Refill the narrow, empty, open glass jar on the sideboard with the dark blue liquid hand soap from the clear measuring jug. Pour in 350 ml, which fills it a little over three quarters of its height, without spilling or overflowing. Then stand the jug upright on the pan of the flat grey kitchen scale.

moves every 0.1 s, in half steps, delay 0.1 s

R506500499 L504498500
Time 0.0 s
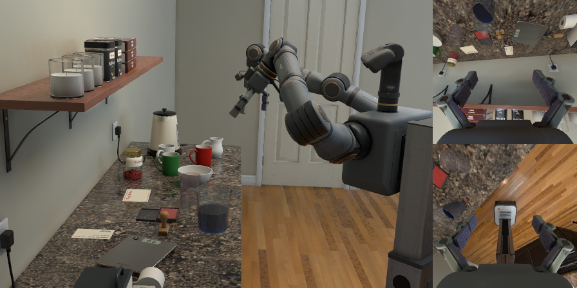C514 R537589768500600500573500568106e608558738 L515569655443581513482503402106e557560576

R506494499e498498501 L504494500e498496501
R506484499e500486500 L504482500e498484501
R508468498e500468500 L504466500e496470502
R508452498e498462501 L504450500e506448499
R508438498e497458504 L504436500e526424499
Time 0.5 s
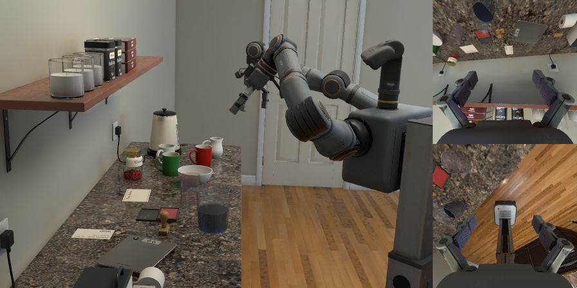C514 R537586768500600500573500568106e608556738 L515565655443581513482503402106e558557576

R506434499e497456504 L504432500e530416499
R506436499e498450501 L504434500e520426500
R506440499e500446500 L504438500e503440501
R504444498e500446500 L503442501e496446502
R504444498e500446500 L502442499e498446501
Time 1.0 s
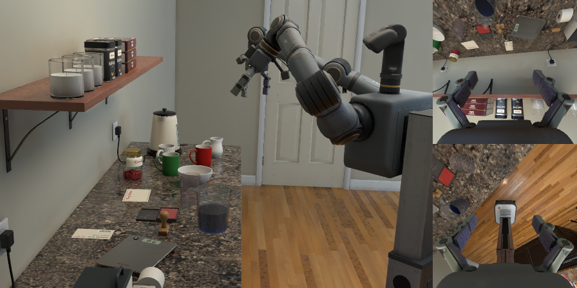C514 R537572768500600500573500568106e607545738 L515551655443581513482503402106e562541576

R504444498e500446500 L502444499e494448501
R506444499e500444500 L504444500e492450502
R506452499e501442497 L506452499e473468504
R506464499e503448496 L504464500e463486506
hold
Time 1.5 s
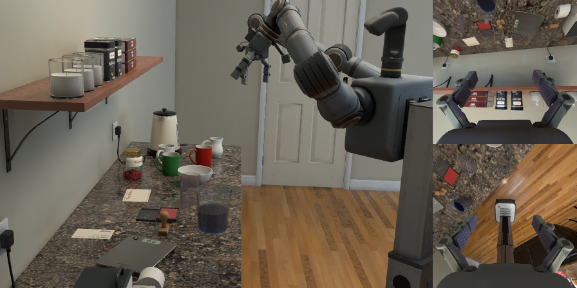C514 R537560768500600500573500568106e607532738 L515540655443581513482503402106e561530576

hold
hold
L506496499
hold
hold
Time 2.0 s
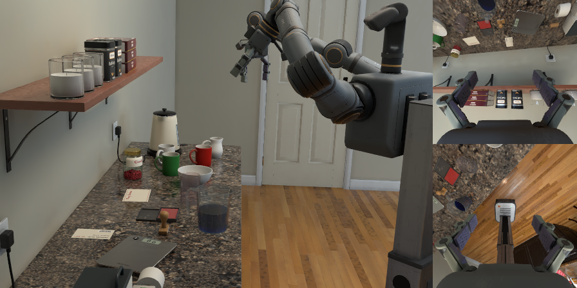C514 R536559768500600500573500568106e608528738 L514539655443581513482503402106e557530576

hold
L497498504504500498500
L487498510509498496500
L473500522517494490500
L458502533527490483500
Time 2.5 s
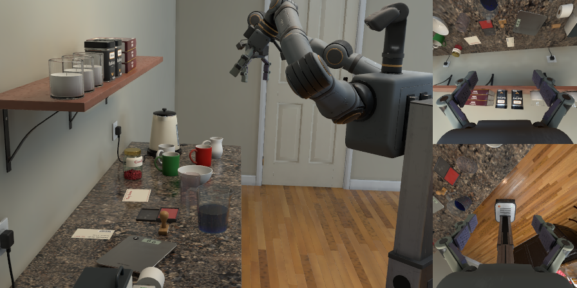C514 R537559768500600500573500568106e608529738 L513539656445582515483507402106e556531577

L441508543537484476500
L423520552545478468500
L406540555549472459500
L393564559550464450500
L387596562550456441500e419612567
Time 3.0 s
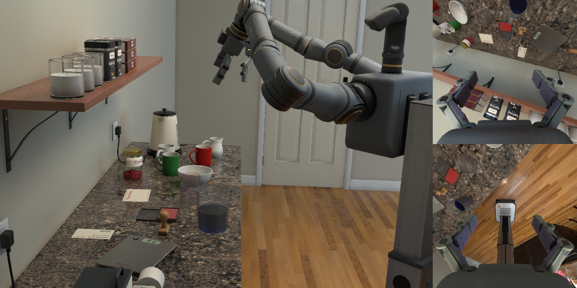C514 R537559768500600500573500568106e608529738 L497543666461585534503538407106e543540583

L387628560545450435500e432622572
Re502496499 L399660558539446429500e442640578
L415690553530444426500e465636576
Re503496496 L435714546522444424500
L461726540512446426500
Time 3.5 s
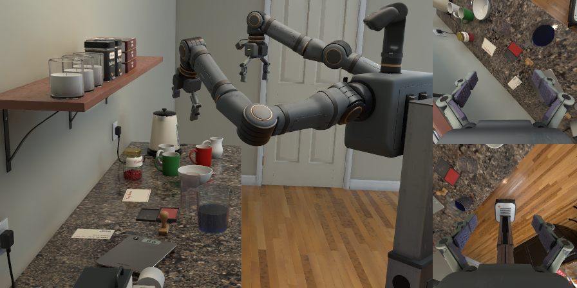C514 R536559769500600500573500568106e607529738 L473576679490585551558546433106e528566598

L487724533505448431500
L512708525500454438500
L526682519497462446500
L533644513496472458500
L528600509495480471500
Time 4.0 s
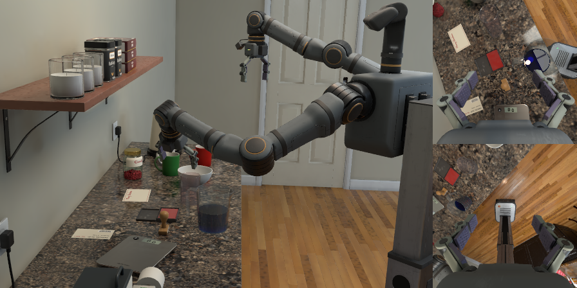C514 R536559769500600500573500568106e608529738 L471622686514582555592510462106e530590611

L520556504495488485500
Re503496496 L512522501
hold
hold
hold
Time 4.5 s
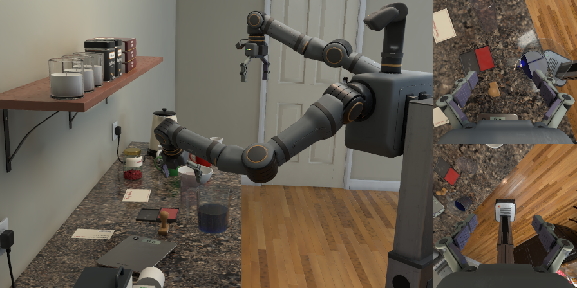C514 R536559769500600500573500568106e608528738 L474632687518582554595499468106e533596614

hold
hold
hold
L506494499
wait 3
L504496498500500500460
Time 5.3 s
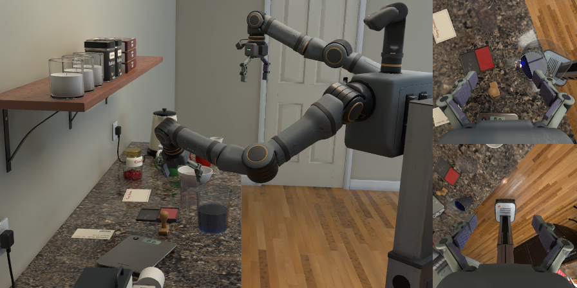C514 R536559769500600500573500568106e608528738 L474632687518582554595500468106e533596613

L504496498500500500460
L504496500500500500460
L504496500501500502460
L504498500501500502460
L505498497500500500462
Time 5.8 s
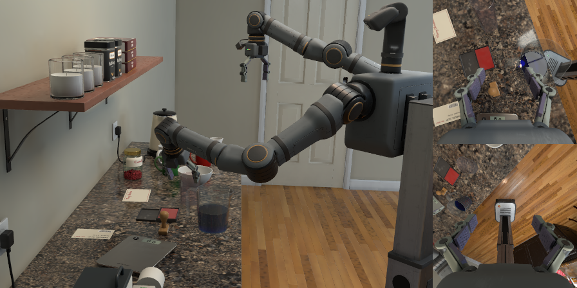C514 R536559769500600500573500568106e607529738 L474632687518582554595500468074e533596613

hold
hold
hold
L499504494500502500500
L496516486501504502500
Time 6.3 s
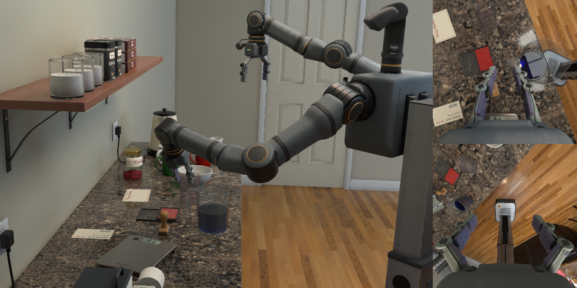C514 R536559769500600500573500568106e607529738 L474632686519582554595500468036e533596613

L496536486
L500556496500504500500
L508568512
L515568528
L520562537
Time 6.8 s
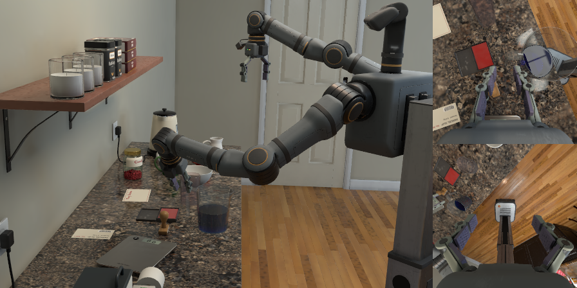C514 R536559768500600500573500568106e607529738 L473641685520582554594499466036e534599616

L520558539
Re504498498 L520552537
L520548533
L517542527
L515536524
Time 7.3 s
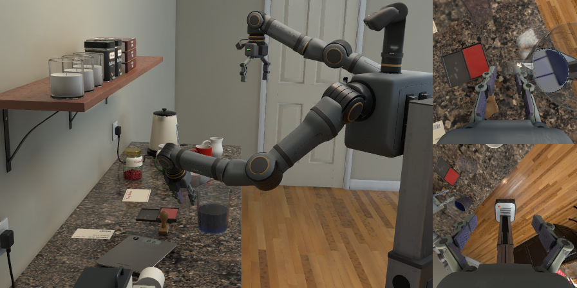C514 R536559769500600500573500568106e608528738 L477654693520582554594499465036e537606624

L511526519
L509516514
L505508506
L505502502
hold
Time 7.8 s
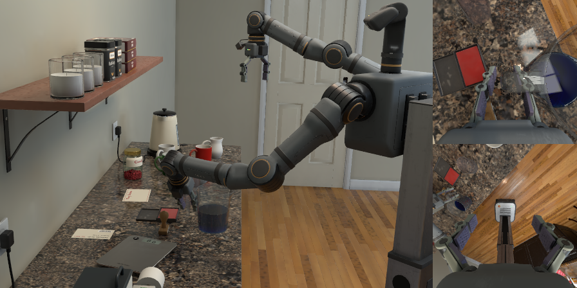C514 R536559769500600500573500568106e607529738 L478660697520582554594499465036e539608628

L504496498501500502464
hold
hold
hold
hold
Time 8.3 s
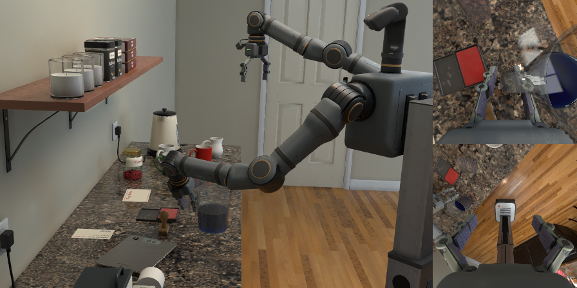C514 R536559768500600500573500568106e607529738 L478661697520582554594500465030e539609628

hold
L504498500500500500500
Re504496498
hold
L504494500
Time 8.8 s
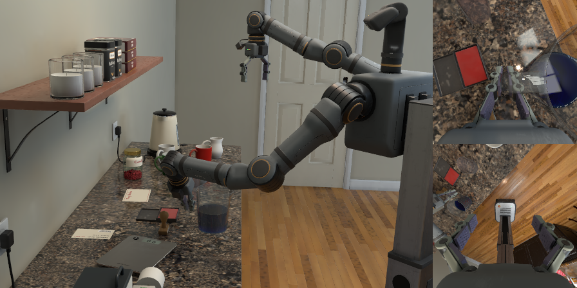C514 R536559769500600500573500568106e607529738 L479661697521582554594499465009e539608628

L504486500
L503474501
L502460499
L502456499
L505460497
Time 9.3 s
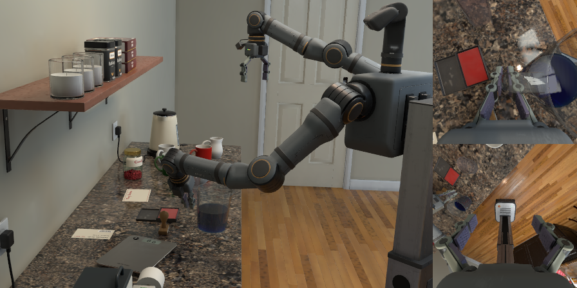C514 R536559769500600500573500568106e608529738 L478658698519582554594501466009e539608626

L505466496
L505476497
hold
hold
L504494498497500495500
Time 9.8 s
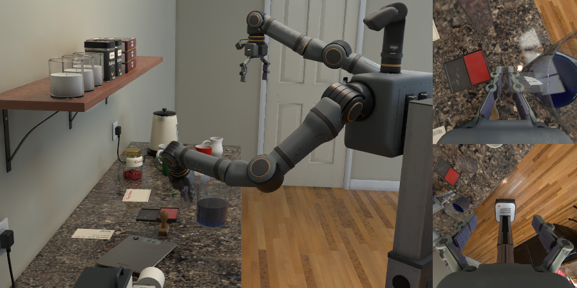C514 R536559769500600500573500568106e607529738 L478653698519582554594502465009e538607624

hold
L504492498497500495500
L505492497
L505492497497500495500
Re504498498 L502488499498498496500
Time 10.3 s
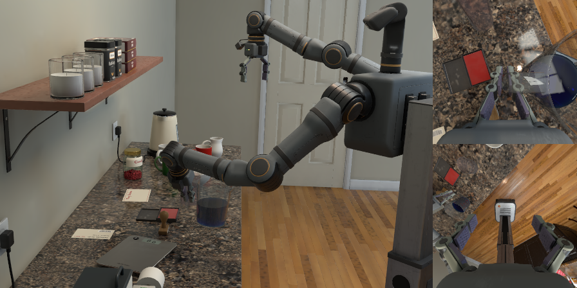C514 R536559769500600500573500568106e607529738 L478653698519582554594501465009e538607625

L495482504497494499500
L482472513499486503500
L465462525499478507500
L446452536501470511500
L432442547500464513500
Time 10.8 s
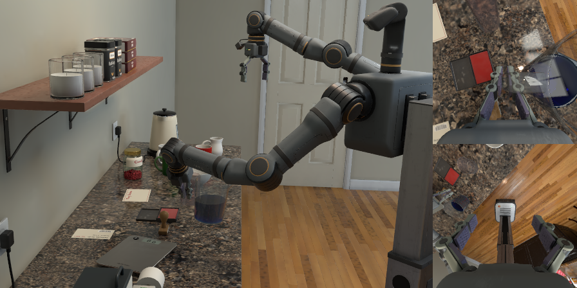C514 R536559768500600500573500568106e608529738 L475650700513582555596503472009e537606626

L424436551499462516500
L423434552500460518500
L429436546499460521500
L435438539499460521500
L445444533499462521500
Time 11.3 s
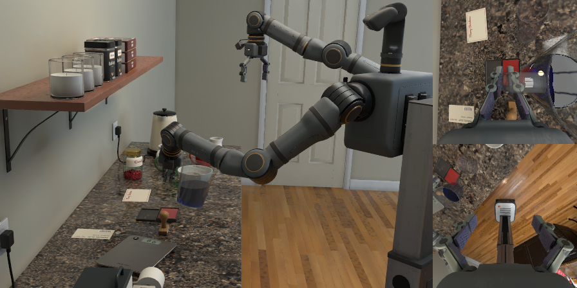C514 R536559769500600500573500568106e607529738 L458638711485582555598518500009e535605636

L453450527498462519500
L462458522496462520500
L468462517494462520500
Re504496498 L475468514494462520500
L478472510491462519500
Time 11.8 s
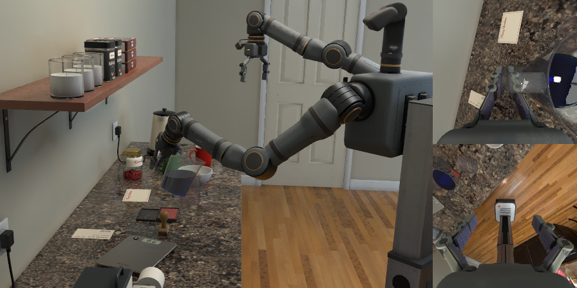C514 R536559769500600500573500568106e607529738 L446630717456578544590535527009e536605645

L484478508491462518500
L489480505489462519500
L495484503489464519500
L496484502490466516500
L500486500491472513500
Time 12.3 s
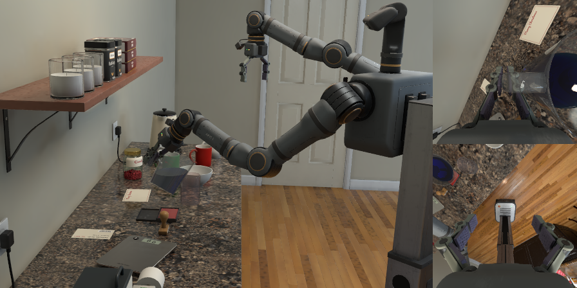C514 R536559769500600500573500568106e608528738 L441627719433571522571553546009e541607656

L504488498492478511500
L505490497493484508500
L505490497495490504500
Re504496498 L505492497498494501500
L506492499
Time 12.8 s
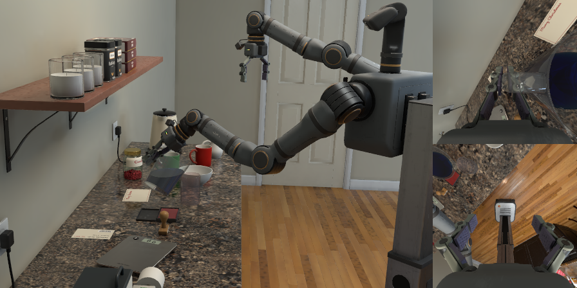C514 R536559769500600500573500568106e607529738 L440626719424565505558562553009e544607664

L506492499502498499500
L508492498504500500500
hold
hold
L507490501501500502500
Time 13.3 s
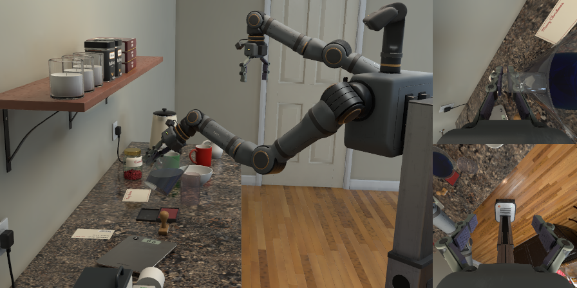C514 R536559769500600500573500568106e608528738 L440626719424565505556563554009e544608664

L508490503499500503500
L514488507496502506500
L517486508495502509500
L519484511492502511500
L519480511493502512500
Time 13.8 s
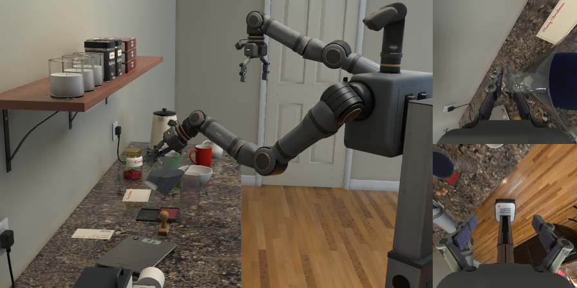C514 R536559769500600500573500568106e607529738 L441625720421561503554566552009e546609665

L519478511490500511500
L518474509490500511500
L518474509490500511500
L518472509490500511500
L519474511490500511500
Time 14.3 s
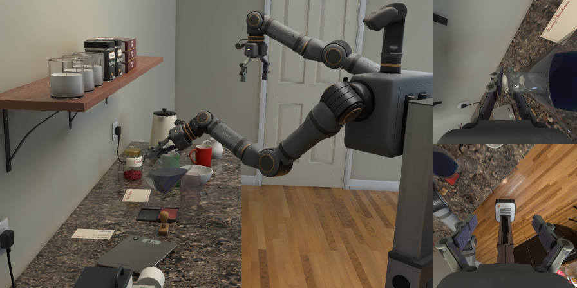C514 R536559769500600500573500568106e607529738 L444622722415553499547576545009e550610668

L519474511490500511500
L515478508493500510500
L511484506
L510486502499500503500
Re504496498 L510488502498500501500
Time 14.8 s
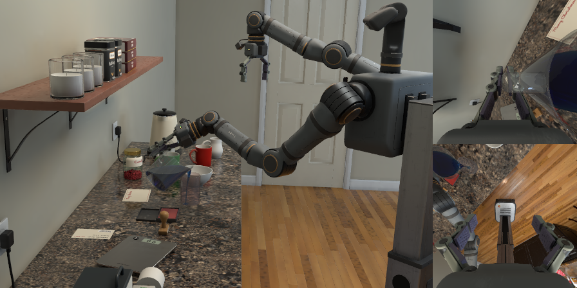C514 R536559769500600500573500568106e607529738 L446618724411546495540583540009e553611671

L510488502497500504500
L510490502497500504500
L510488502497500504500
L510488502
L508488503499500503500
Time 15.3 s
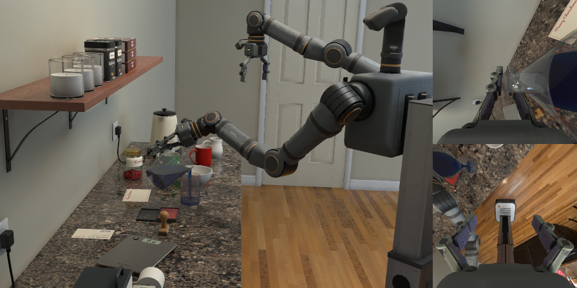C514 R536559769500600500573500568106e608528738 L447617725410543494538585537009e555611672

L508488503497500504500
L510490502497500504500
L511490504497500504500
L511488504497500504500
L511488504497500504500
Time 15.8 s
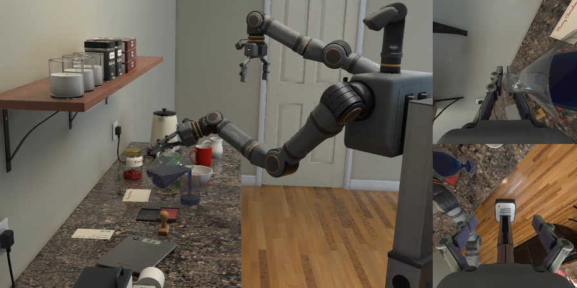C514 R536559769500600500573500568106e607529738 L448616726409540493536587535009e556611673

L511488504497500504500
L510488502497500504500
L510488502497500504500
L510488502497500504500
L511486504497500504500
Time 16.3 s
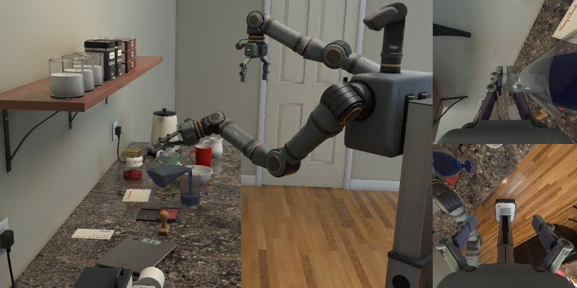C514 R536559769500600500573500568106e607529738 L449615727408537492533589533009e557611674

L511488506497502504500
L511486506497502504500
L511488504497500504500
L511486504495500504500
L511486504495500504500
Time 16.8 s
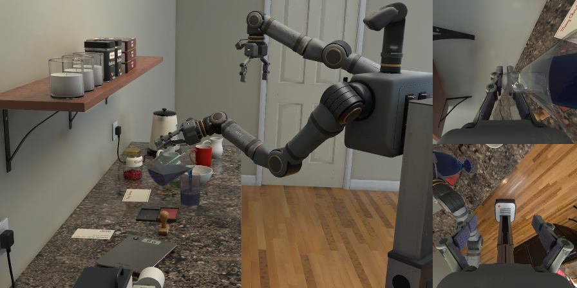C514 R536559769500600500573500568106e607529738 L450613728406534491530590530009e558612675

Re504496500 L511488504495500504500
L511488504497500504500
hold
hold
hold
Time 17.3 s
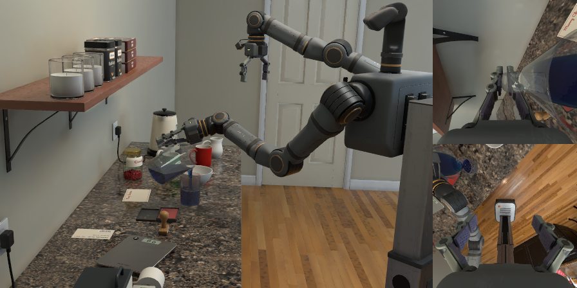C514 R536559769500600500573500568106e608528737 L451612729405531490527592527009e559612676

hold
hold
hold
L506494499498500501500
hold
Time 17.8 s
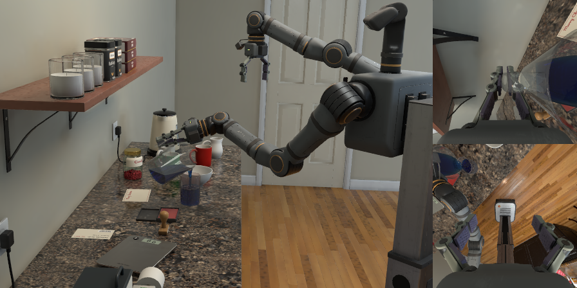C514 R536559769500600500573500568106e608528737 L451612729405531490527592527008e559612676

hold
hold
hold
hold
hold
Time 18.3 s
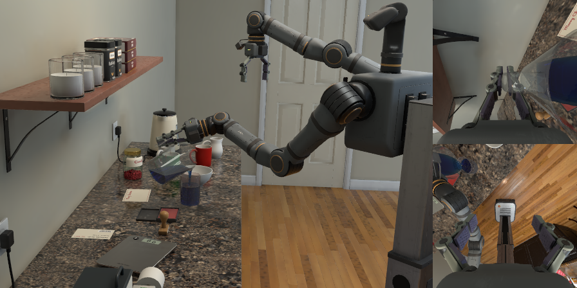C514 R536559769500600500573500568106e608528738 L451612729405531490527593526008e560612676

hold
hold
hold
hold
hold
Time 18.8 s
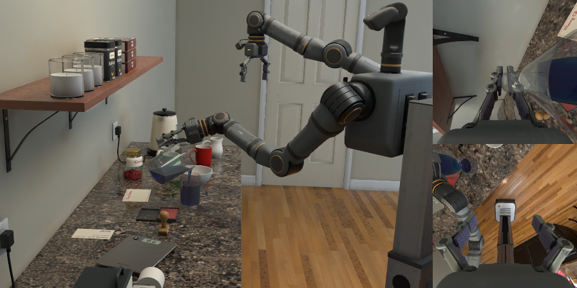C514 R536559769500600500573500568106e608528738 L451612729405531490527593526008e560612676

hold
hold
hold
hold
hold
